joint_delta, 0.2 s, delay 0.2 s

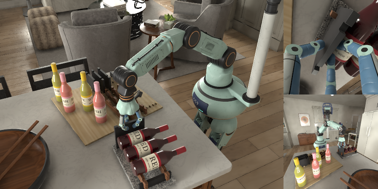R joints -15 46 58 0 73 -75, 619 171 144, -2 2 -100, 0 100 2, 24, tips 0 -21 146, 16 11 146, -17 11 146. Torso joints 320. Base. Camera 923 972 954, -33 -73 -60, -90 43 -2

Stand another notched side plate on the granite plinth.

R500493487500519500507t500498500i504501500m496501500 B500500500
